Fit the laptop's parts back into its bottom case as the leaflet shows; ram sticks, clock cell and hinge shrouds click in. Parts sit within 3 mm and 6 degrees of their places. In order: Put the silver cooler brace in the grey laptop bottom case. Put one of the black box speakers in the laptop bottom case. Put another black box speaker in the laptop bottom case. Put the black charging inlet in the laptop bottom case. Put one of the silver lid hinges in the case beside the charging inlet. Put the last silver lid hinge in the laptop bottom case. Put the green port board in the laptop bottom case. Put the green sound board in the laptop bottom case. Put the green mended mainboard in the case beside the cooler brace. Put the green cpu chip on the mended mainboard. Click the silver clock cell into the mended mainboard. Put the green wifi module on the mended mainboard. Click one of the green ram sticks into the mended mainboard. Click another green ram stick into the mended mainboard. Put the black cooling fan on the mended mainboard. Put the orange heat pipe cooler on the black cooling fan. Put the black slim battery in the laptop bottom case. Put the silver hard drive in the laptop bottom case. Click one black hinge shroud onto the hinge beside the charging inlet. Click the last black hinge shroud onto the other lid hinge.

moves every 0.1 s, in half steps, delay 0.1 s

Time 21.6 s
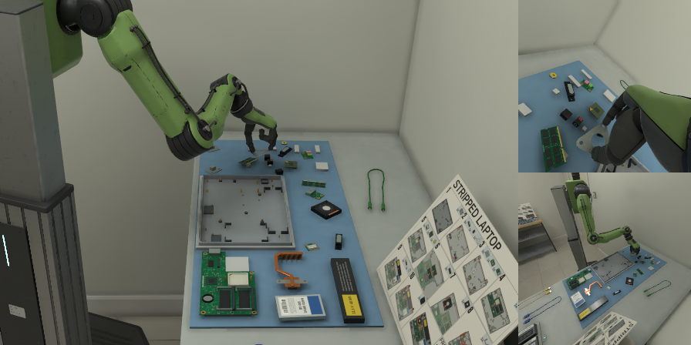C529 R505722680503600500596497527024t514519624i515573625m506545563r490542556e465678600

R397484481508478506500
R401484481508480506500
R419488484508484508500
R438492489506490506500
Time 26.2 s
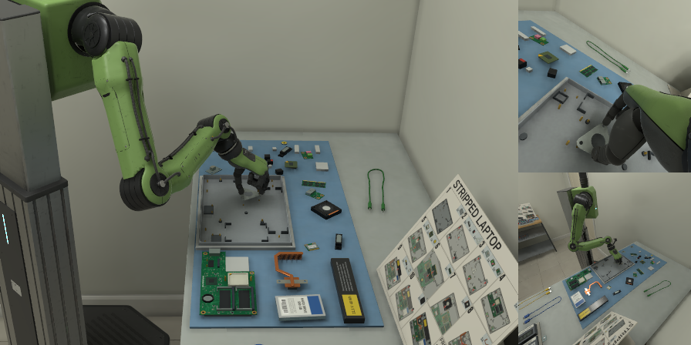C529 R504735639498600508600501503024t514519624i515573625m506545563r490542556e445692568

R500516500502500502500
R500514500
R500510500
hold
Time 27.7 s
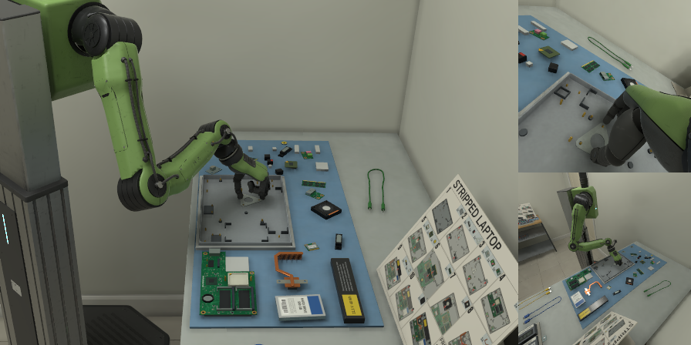C529 R504737639497600508600502503028t515517625i515577625m506544574r490540566e444692568

R500466498494502498500
R500470496494502498500
R500484498
hold
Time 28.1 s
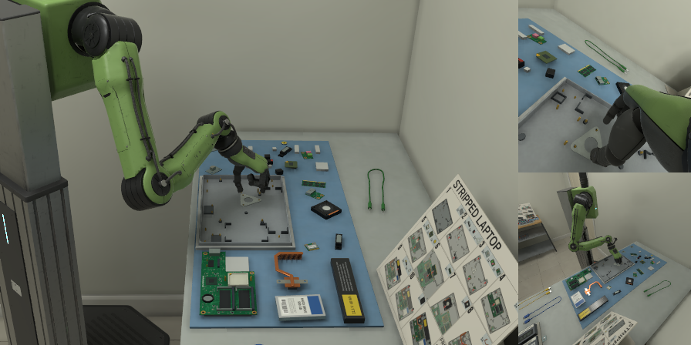C529 R504731638498600505600501502028t515517625i515577625m506544574r490540566e446692568

hold
R524498493498512500500t500505500i500496500
R551496484496526500500i500495500
R577494476494540500500t500505500i500495500
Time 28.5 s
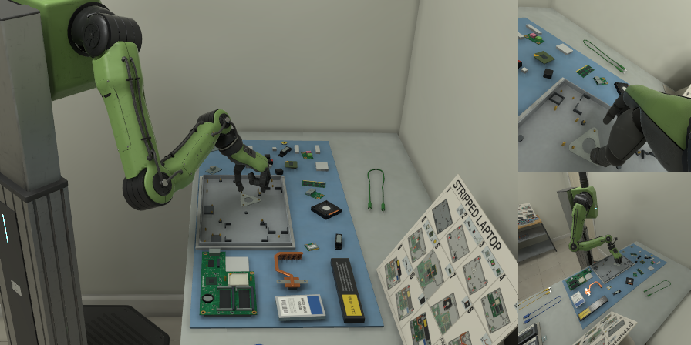C529 R508731637499600504600501496025t515519625i515575625m506544574r490540566e450692571

R592492468494550500500t500502500i500498500
R598488463494556500500t500506499i500494499m500500499r500500499
R596488457496558500500t500501500i500498500m500500501r500500501
R590490452496562500500t500505499i500494499m500500499r500500499
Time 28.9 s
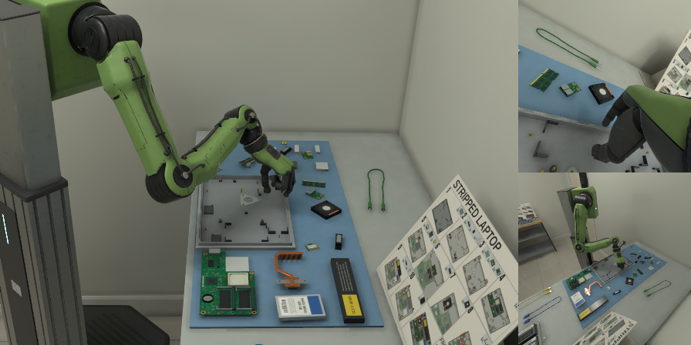C529 R524730632499600501594501465019t515523624i515571625m506544574r490540566e460691578

R585492450496562500500t500499500i500501500m500500501r500500501
R575494448498562500500
R567496443498562500500
R559500439496560502500
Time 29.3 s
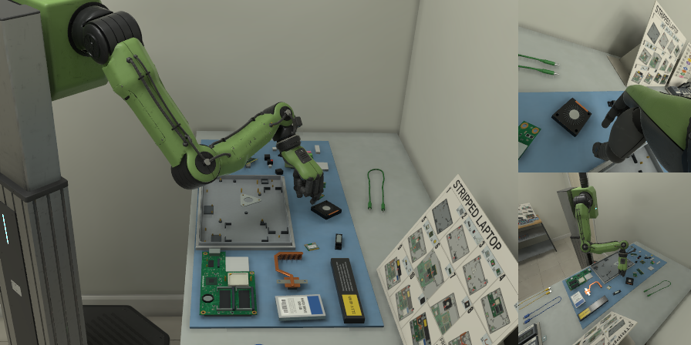C529 R542728622499600500569501428016t515525624i515569625m506544574r490540566e473688588

R551502438496560502500
R541506434496562500500
R535506430496560498500
R527506429496556498500
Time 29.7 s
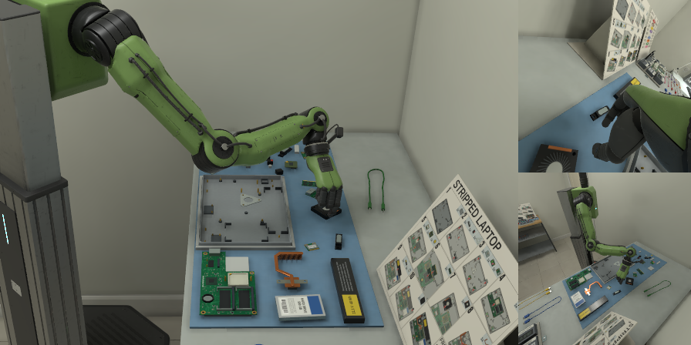C529 R553729610497600499530500405017t515524624i515570625m506544574r490540567e483681596

R517506435496550496500
R509506448496538496500
R506502462498526498500
R503500478498514498500
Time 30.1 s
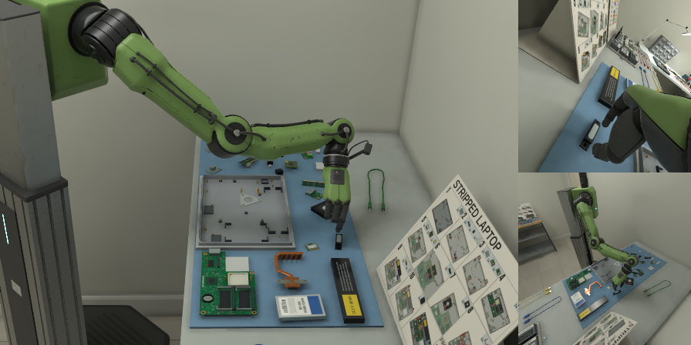C529 R558731596498600497492497400017t515524624i515570625m506544574r490540567e491673601

R500500492498506498500
R498502498
R498500500
R498500500500500500500
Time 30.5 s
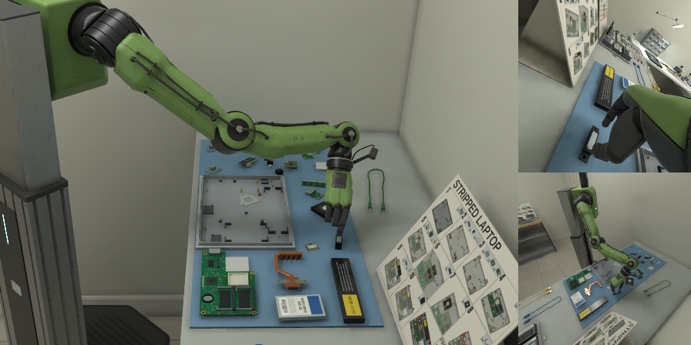C529 R559731594499600497487497401017t515524624i515570625m506544574r490540567e491673601

hold
R500502500
R504512500502500500500
R508524500506500500500
R508528500504500498500
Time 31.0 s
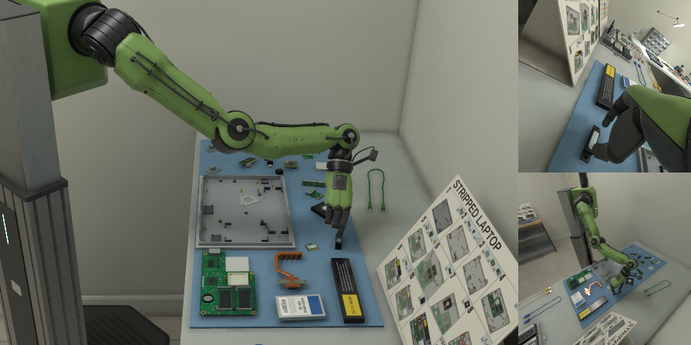C529 R559733593499600498487498401017t515524624i515570625m506544574r490540567e492673601

R504522500502500498500
R500512500
hold
hold
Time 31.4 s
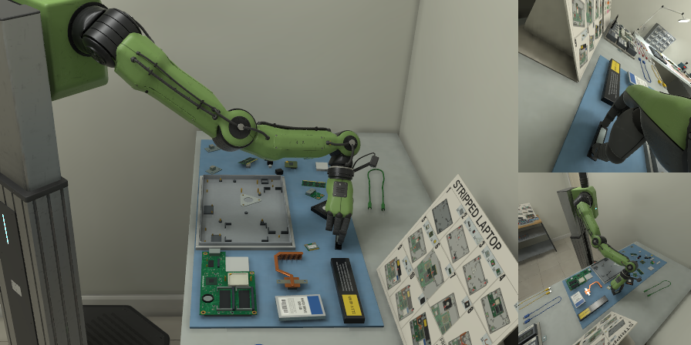C529 R560737594500600500487500401017t515524624i515570625m506544574r490540567e492672603

R500502500
R500502500500500500500
hold
Rt500505499i500496499m500500499r500500498
Rt501508499i501493499m500500497r500500497
Rr500500497
Rt500507499i501493499m500500497r500500497
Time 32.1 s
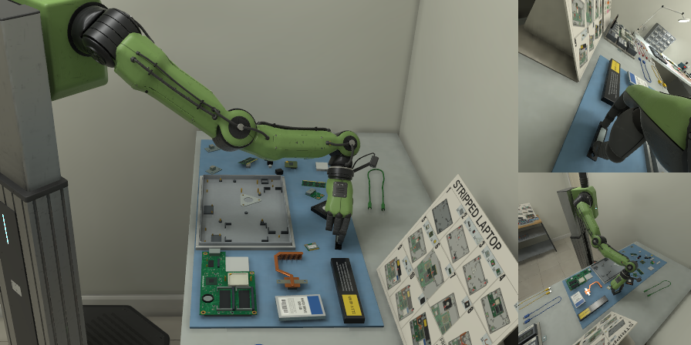C529 R560737594500600500487500401013t516527624i516568625m507544572r490540564e492672603

Rt500508498i501492498m500500497r500500497
Rm500500497r500500497
R500496500m500500497r500500497
R500488500m500500497r500501497
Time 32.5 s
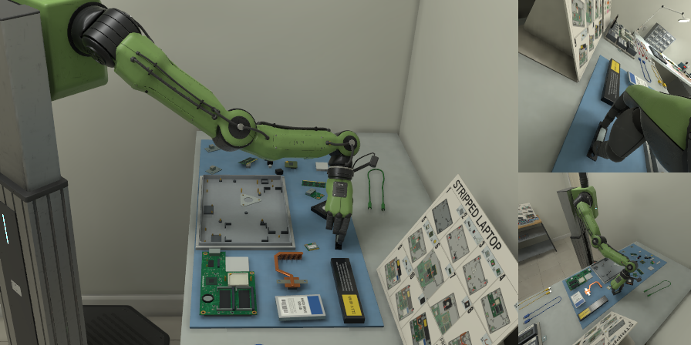C529 R560737594500600500487500401013t515528624i516568625m507544568r490540560e492672603

R500478500498500502500m500500497r500501497
R500472500498500502500
R500468500498500502500m500500497r500501498
R500468502498500504500
